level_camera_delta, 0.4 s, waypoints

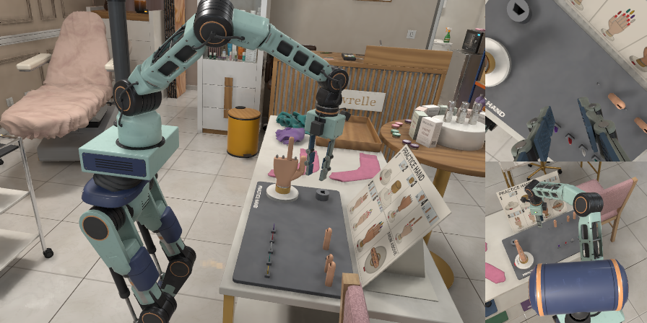R 250 482 992, -1 100 0, 75 1 -66, 36. Base. Camera 693, 2 42 91, 100 -5 0

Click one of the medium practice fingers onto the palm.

R527551406499447499500 B500500500
